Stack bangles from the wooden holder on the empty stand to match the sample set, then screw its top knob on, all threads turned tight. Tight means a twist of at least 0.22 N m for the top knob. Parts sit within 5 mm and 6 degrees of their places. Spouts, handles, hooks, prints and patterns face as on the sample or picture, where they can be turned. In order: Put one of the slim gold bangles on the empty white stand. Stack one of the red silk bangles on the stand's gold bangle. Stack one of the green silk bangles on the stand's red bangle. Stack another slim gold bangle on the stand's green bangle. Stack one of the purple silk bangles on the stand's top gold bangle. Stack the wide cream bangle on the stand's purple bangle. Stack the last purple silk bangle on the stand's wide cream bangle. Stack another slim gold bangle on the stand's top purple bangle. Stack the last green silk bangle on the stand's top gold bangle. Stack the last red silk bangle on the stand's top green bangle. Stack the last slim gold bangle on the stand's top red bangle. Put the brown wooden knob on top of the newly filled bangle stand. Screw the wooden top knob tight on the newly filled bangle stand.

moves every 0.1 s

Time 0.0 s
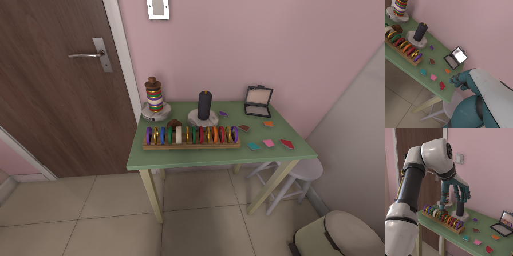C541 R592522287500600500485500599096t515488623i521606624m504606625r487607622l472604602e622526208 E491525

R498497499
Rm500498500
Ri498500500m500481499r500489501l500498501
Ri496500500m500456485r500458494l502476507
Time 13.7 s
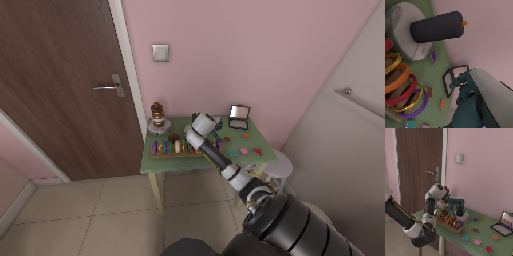C541 R539628388561579507492498600056t515499625i515595625m506544574r490540566l479539560e558619304 E459538

R488500495498500500500
R491499496
R494499497499500500500
hold
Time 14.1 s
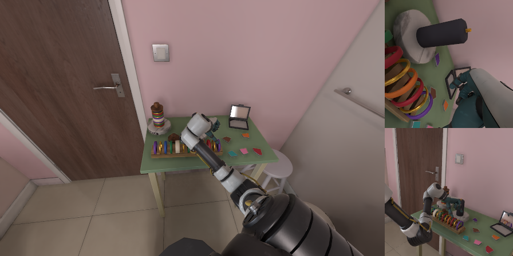C541 R535629387561579505492500600056t515499625i515595625m506544574r490540566l479539560e552621303 E459538

hold
R500501499i500498500
R500514500t500503500i500495500
R500528501t500511501i500488501m500500498r500500498l500500498
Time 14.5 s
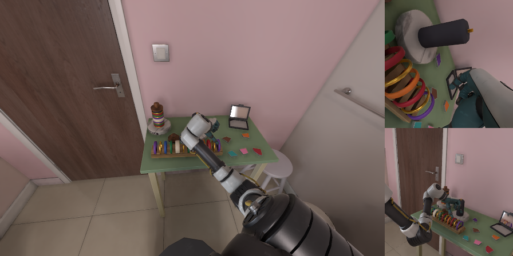C541 R535631387561579505492500600054t515499625i515592625m506544574r490540566l479539560e552622302 E459538

R500537502501500499500t500504500i500496500m500500499r499500500l500500499
R499536502t500498500i500504500m500500501l500500501
R499528501m500500501r500500501l500500501
R499516500
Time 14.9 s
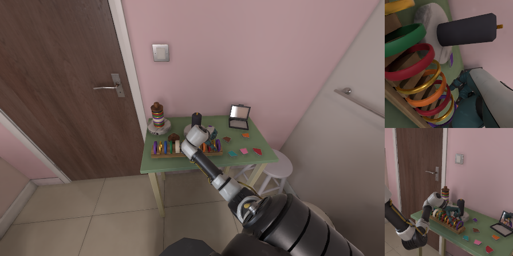C541 R535646388562578505492500600051t516502625i515591626m506544574r490540566l479539560e550625297 E459538

R500506500
R500501499
hold
hold
Rt500509500i500489500
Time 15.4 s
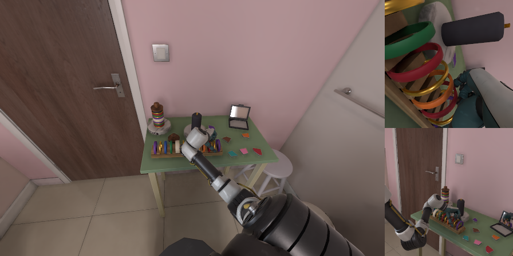C541 R535648389562578505492500600052t515501625i515592626m506544574r490540566l478539560e549626297 E459538

hold
Rt500509500i500497500
Rt499499500i500499500
Rt500503500i501494500m500500498r500501498l501500498
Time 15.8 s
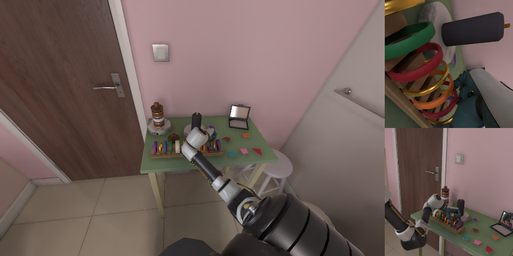C541 R535648389562579505492500600045t515506625i515588626m506544574r490540566l478539560e549626297 E459538

Rt500504500i501491500m500500497r500500497
Rt500507500i500491500m500500497r500500497l501500497
Rt500509500m500500497r500500497
Rm500500497r500500497l500500498
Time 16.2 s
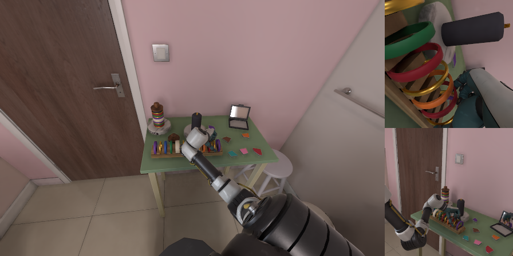C541 R535648389562578505492500600044t515505625i515585626m506544571r490540563l479539557e550626297 E459538

Rm500500497r500500497l500500498
Rm500500497r500500497l500500498
R500497499
R500492499m500500497r500501497l500501498
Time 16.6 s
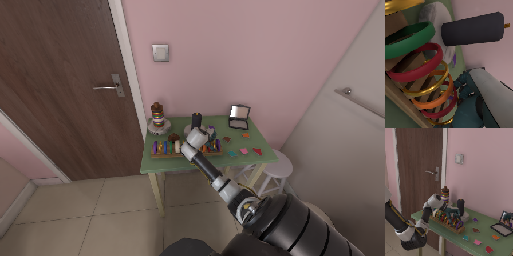C541 R535648389562578505492500600044t515506625i515585626m506544567r490540559l479539554e550626297 E459538

R500486499
R499478497m500500497l500501498
R499472496500500501500
R499467498500500506500m500501498r499501499l500501499
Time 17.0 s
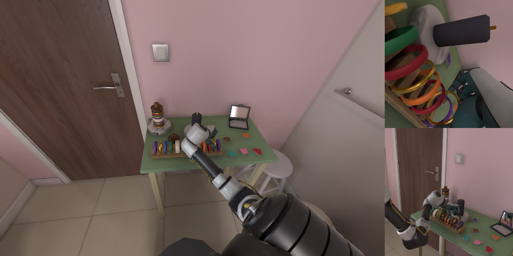C541 R534642388562579506492500600044t515506625i515585626m506544564r490541557l478541552e551624299 E459538

R500465501499501512500
R498464505499501517500
R496464507499502519500r500502499
R493466510499501520500
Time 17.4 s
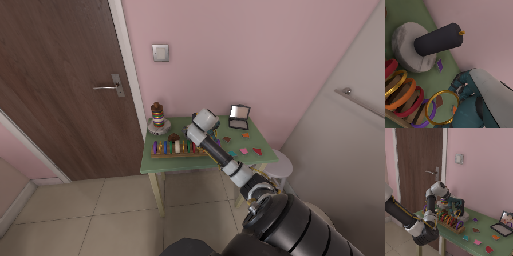C541 R533627390544590504493499600044t515506625i515585626m506545562r490542556l478541551e561614307 E459538

R490467513499500520500
R487469515499500521500
R486470516499500521500
R487468516500500521500
